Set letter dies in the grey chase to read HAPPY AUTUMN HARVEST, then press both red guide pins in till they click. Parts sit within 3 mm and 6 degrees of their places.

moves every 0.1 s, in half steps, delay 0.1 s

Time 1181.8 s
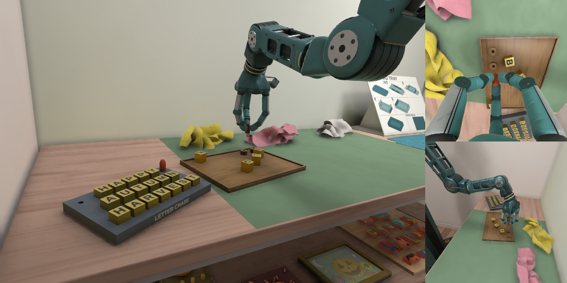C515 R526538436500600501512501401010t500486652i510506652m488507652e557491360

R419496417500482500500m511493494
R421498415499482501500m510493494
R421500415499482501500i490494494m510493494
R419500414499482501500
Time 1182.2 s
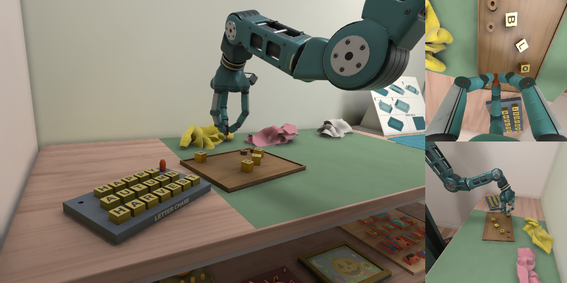C515 R509536419500600501525501403009t500487652i510506652m488507652e553494351

R421500415500482500500
R421500415500482500500
R419500417499482501500
R419500417497482500500
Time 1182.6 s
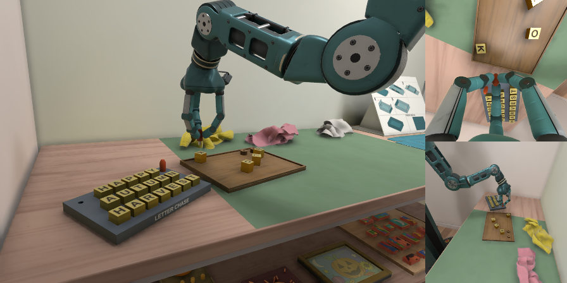C515 R492536401500600501538501407009t500487652i510506652m488507652e549495344

R421500415499482501500
R421500415499484501500
R421500415499484501500
R421500415500482500500i491494495m510493494
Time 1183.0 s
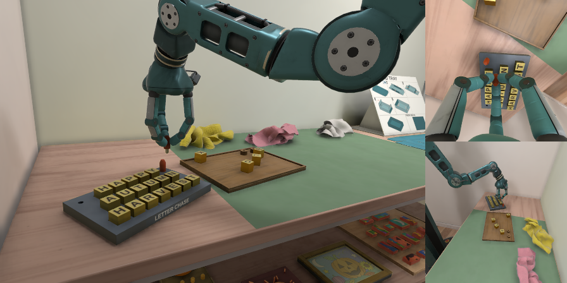C515 R476536383500600501549501413009t500487652i510506652m488507652e542493339

R421502415500482500500m510493494
R421506415499482501500m510493494
R422514420499482501500m510493494
R429524424500484500500m510492494
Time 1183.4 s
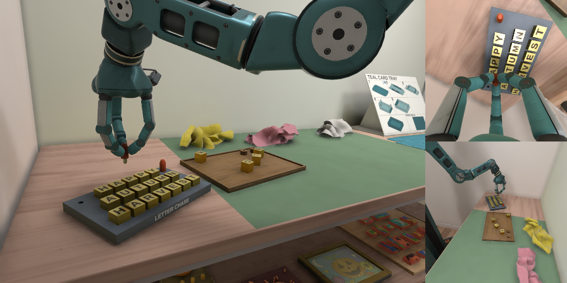C515 R459537366500600501560500420009t500487652i510506652m488507652e533489334

R446534443500488500500t500508496i491494495m510492494
R466540463i491494495m510492494
R485536484i491494495m510492494
R496524496i491494495m510492494
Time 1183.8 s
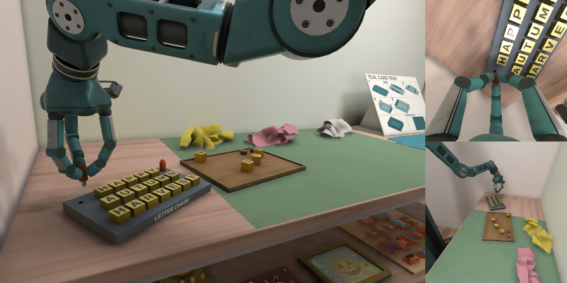C515 R448544353501600501566500425009t500487652i510506652m488507652e525484330

R500514503i491494495m510492494
Ri491494495m510492494
R500502500i491494495m510492494
Ri491494495m510492494
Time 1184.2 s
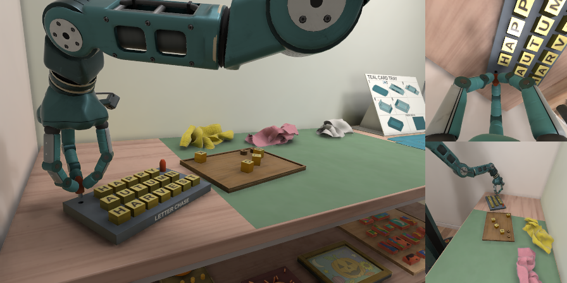C515 R447547353500600500566500425009t500487652i510506652m488507652e524484330

Ri491494495m510492494
Ri491494495m510492494
Ri491494495m510492494
R501504501i491494495m510492494
R501508501i491494495m510492494
R501510501i491494495m510492494
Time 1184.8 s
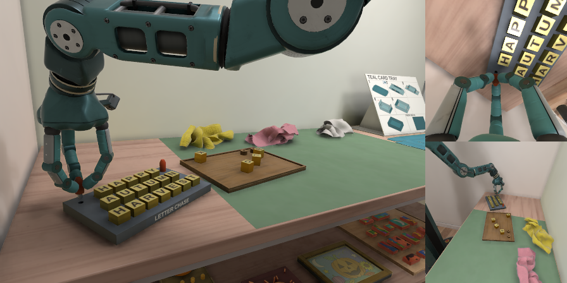C515 R447548353500600500566500425009t500487652i510506652m488507652e524484330

R500508500i491494495m510492494
R500506500i491494495m510492494
R500506500i491494495m510492494
R501508499i491494495m510492494
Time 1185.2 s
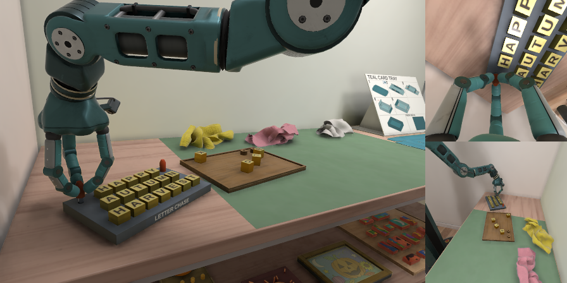C515 R447550353500600500566500425009t500487652i510506652m488507652e524484330

R501508499i491494495m510492494
R501508499i491494495m510492494
R500508500i491494495m510492494
Ri491494495m510492494
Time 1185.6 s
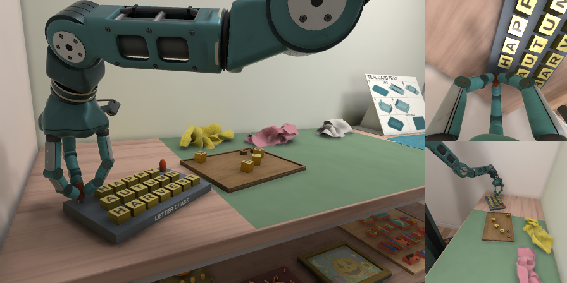C515 R447550353500600501566501425009t500487652i510506652m488507652e524484330

Ri491494495m510492494
Ri491494495m510492494
Ri491494495m510492494
Rt500512494i486491492m514489491
R503508500t500523485i473483478m528481477
R503510500t500534474i461477459m540475458
R501512499t500536472i460476456m541474455
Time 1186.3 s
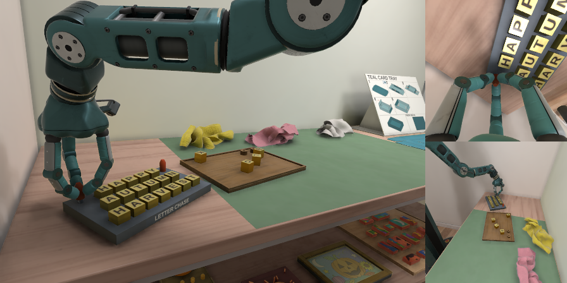C515 R447550353500600501566501425008t500487651i510506652m489507652e524484330

R501516499i460476457m541474455
R503520500i461477458m541474455
R503522500i461477458m541474455
R503524500i461477458m541474455
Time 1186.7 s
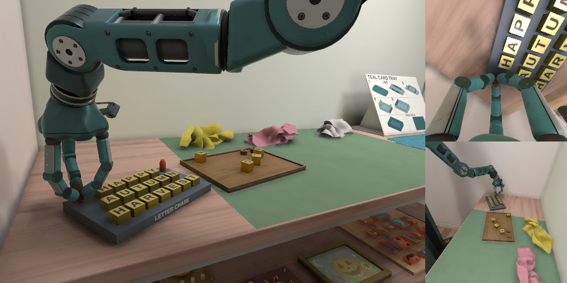C515 R447552353499600501566501425006t500488651i509505650m489506651e523483330

R504528499m541474455
R504532499499500499500i461477459m541474455
R504534499i460477457
R503530500
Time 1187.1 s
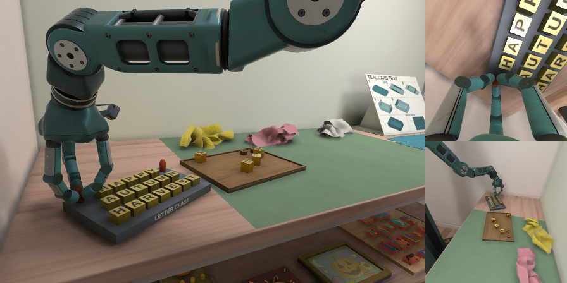C515 R447553353499600501566501425006t500488650i509505650m489506651e523483330

hold
R504522499
R504514499
R501506499
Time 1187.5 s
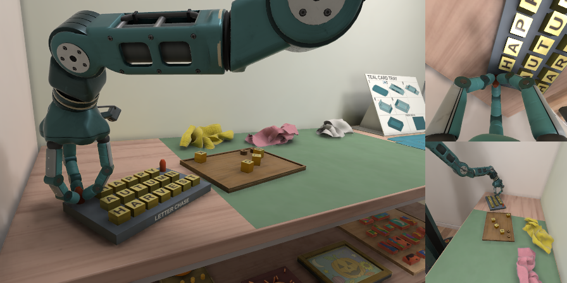C515 R447553353498600500566502425006t500489650i509505650m489506651e523483330

R501500499
R501498499
Rt500528481i467481470m535480469
R501498499t500510495i487492492m514492492
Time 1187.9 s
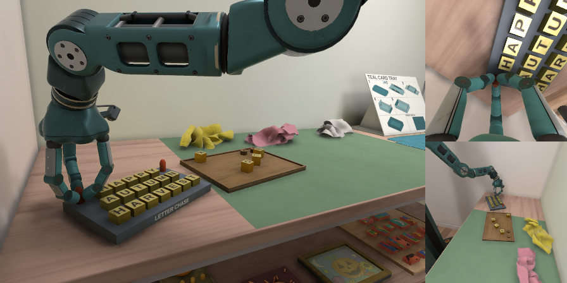C515 R447553353500600500566500425006t500488651i509505650m489506651e524484330

Rt500499500i500500501m500500501
Rt500499500i501500500m499500500
Rt500499499i501501499m499501499
Rt500499499i501501499m499501499
Rt500498499i502501499m498501499
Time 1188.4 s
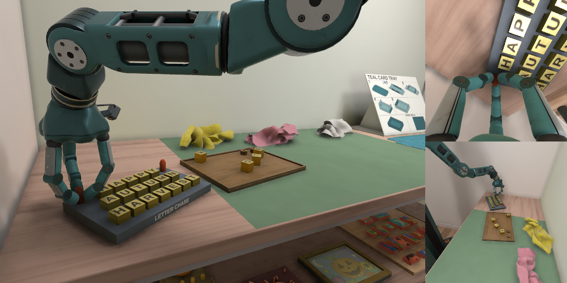C515 R447552353500600500566500425012t500485651i511506651m487508652e524484330

hold
hold
Rt500499501i503502501m498501501
Rt500498501i504502501m498501501
Rt500497502m498501501
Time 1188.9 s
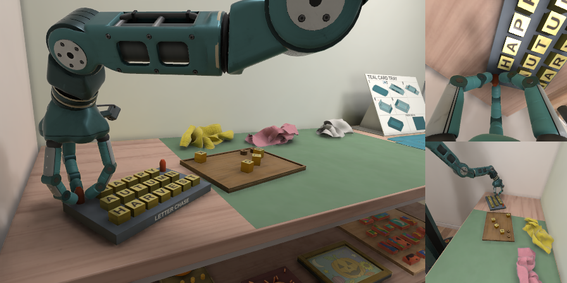C515 R447552353500600500566500425017t500483651i514508651m485509652e524484330

Ri503502501
hold
Rm499501500
R501498501t500497500i503502501m497502500
R501484501t500491500i508504500m492505500
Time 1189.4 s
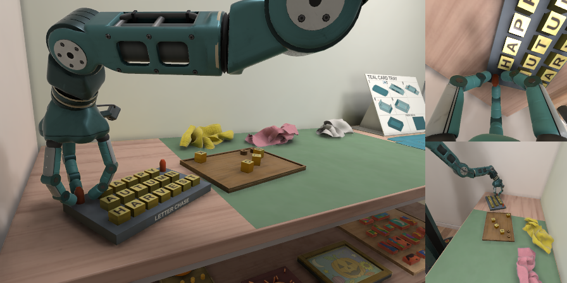C515 R447552353500600500566500425023t500480653i517510652m483510652e524484330

R500468500t500486500i512507500m488507500
R500446500t500483500i515509500m485509500
R501428499
R506412497t500493500
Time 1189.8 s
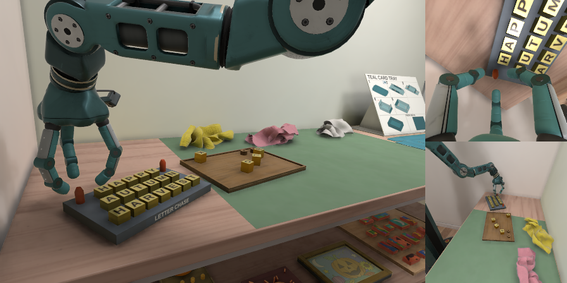C515 R447544353499600500566501425053t500464653i530517652m470517652e525484330

R511404498
R524412494
R537430493
R544460490
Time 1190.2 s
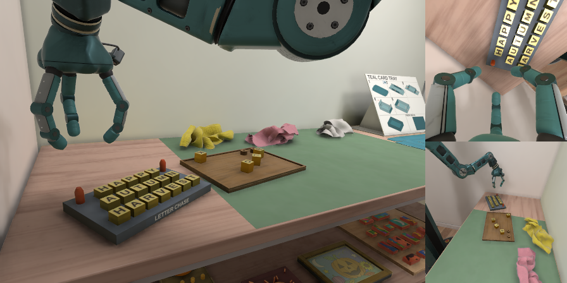C515 R451526352499600500566501425063t500460653i534520652m466520652e526485330

R543486491
R533502492
R520504495
R509502498
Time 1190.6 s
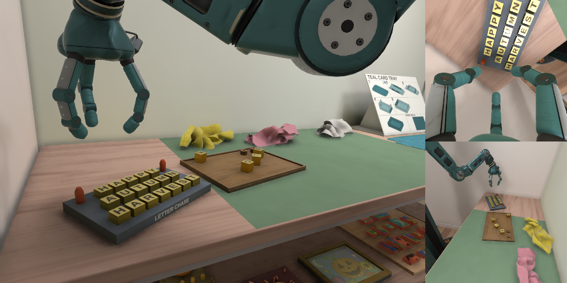C515 R459523350499600500566501425063t500460653i534520652m466520652e531489329

R504502499
R503502500
hold
hold
hold
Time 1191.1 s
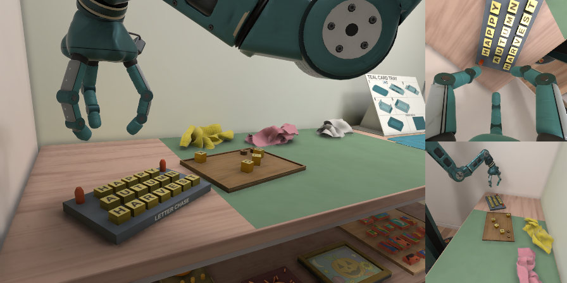C515 R460523350500600500566500425063t500460653i534520652m466520652e533490329

R486498502t500506500i495497500m504497500
R470498506t500512500i490494500m509495500
R454506509t500512500i490494500m510494500
R447520513t500513500i490494500m510494500
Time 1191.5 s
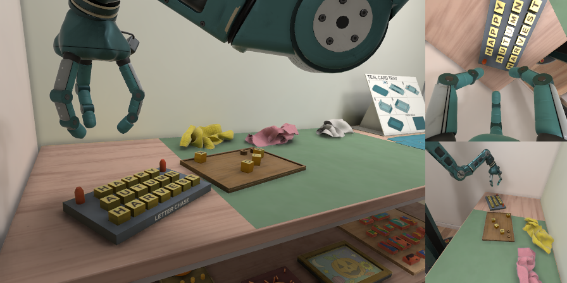C515 R456523351500600500566500425049t500468653i529517653m471517652e530488329

R453550510t500506500i494497500m509495500
R468576507t500506500i496497500m504498500
R486584502i496498500m504498500
R494576503t500504499i496498499m503498499
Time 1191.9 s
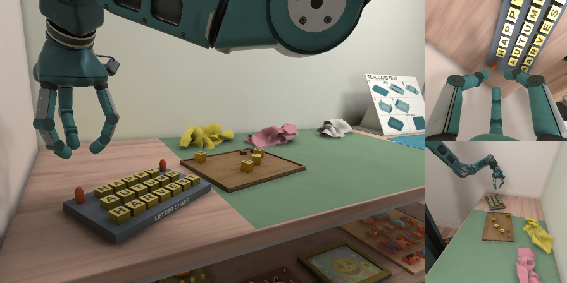C515 R448534353501600500566500425031t500477653i521512653m479512652e524484330

R499560501t500501500i498499500m501499500
R500544500m501499500
R499528499t500499500
R500518500
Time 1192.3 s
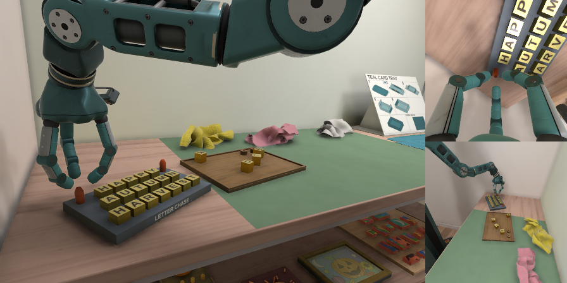C515 R447546353500600500566500425026t500479653i519511652m481511652e524484330

R500508500
R500506500
R500512500
R501518501
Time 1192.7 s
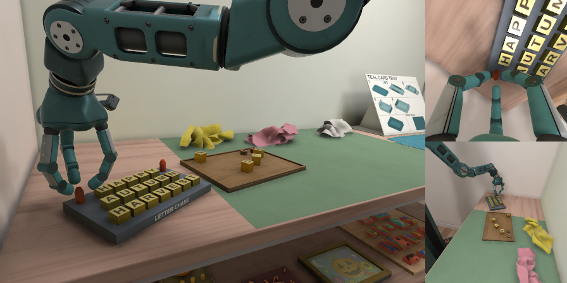C515 R447548353500600500566500425026t500479652i519511652m482511652e524484330

R501518501
R500516500
R500510500
R500506500
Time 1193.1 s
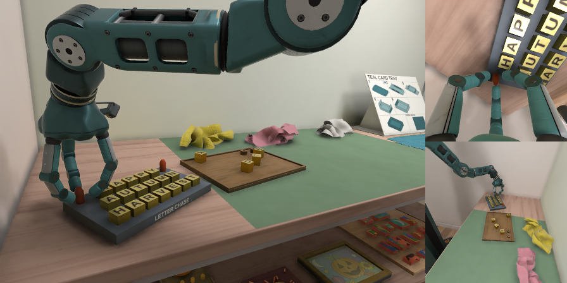C515 R447552353500600500566500425026t500479652i519511652m482511652e524484330

hold
R500502500
Rt500502500i498499500m502499500
Rt500505500i496497500m504498500
hold
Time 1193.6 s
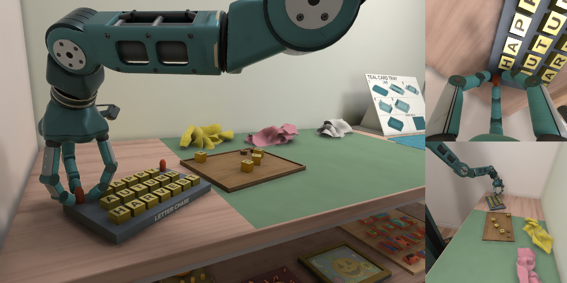C515 R447552353500600500566500425025t500480652i518510653m482510652e523483330

Rt500505500i495497500m504498500
Rt500505500i495497500m504498500
Rt500505500i495497500m504498500
Rt500505500i495497500m504498500
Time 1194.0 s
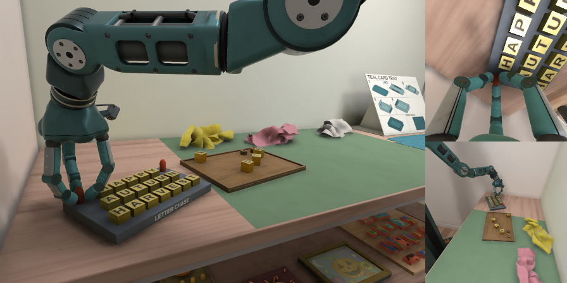C515 R447552353500600500566500425013t500486653i513507653m487508652e523483330

Rt500501499i498499499m501499499
Rt500504497i494497496m505497497
Rt500507496i490495494m509495495
Rt500510495i489494493m511494493
Rt500509496m510494494
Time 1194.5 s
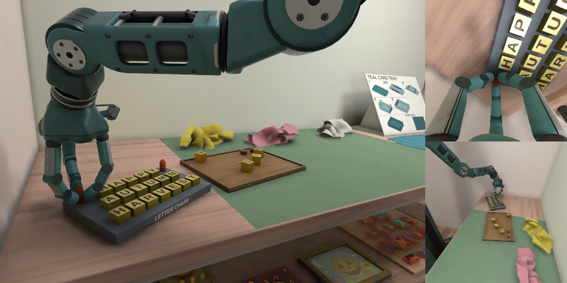C515 R447552353500600500566500425010t500487652i511506652m488507652e523484330

hold
hold
R500496500
R500494500
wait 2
R501498499t500512494i485491491m514491492
R501500499t500524485i472484477m528483478
R501504499t500535474i460477459m540477460
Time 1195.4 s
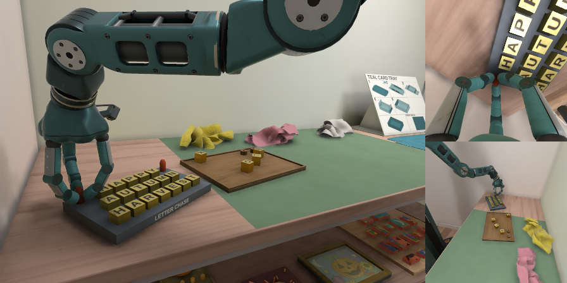C515 R447552353500600500566500425009t500487652i510506652m488507652e524484330

R500506500t500537471i459476455m541476456
R501510499m541476456
R501514499t500535472
R501520499
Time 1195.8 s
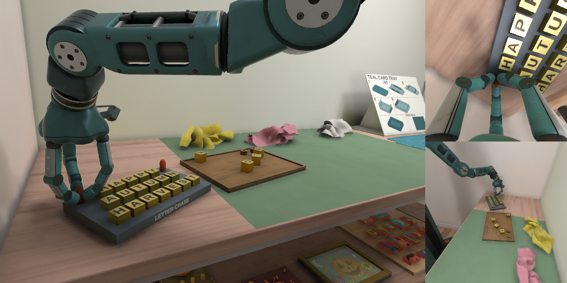C515 R447553353499600500566501425006t500489651i510505651m489506651e523483330

R501524499
R501526499
R501530499
hold
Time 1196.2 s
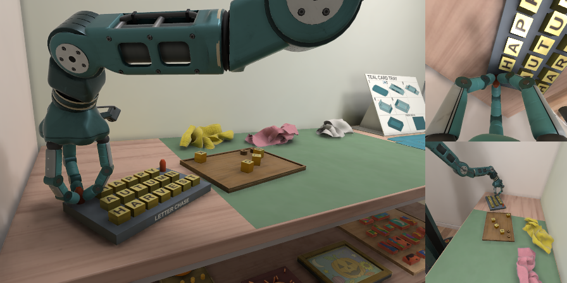C515 R447553353499600501566501425006t500489651i510506651m489506651e523483330

hold
R501520499
R503510497
R501502499
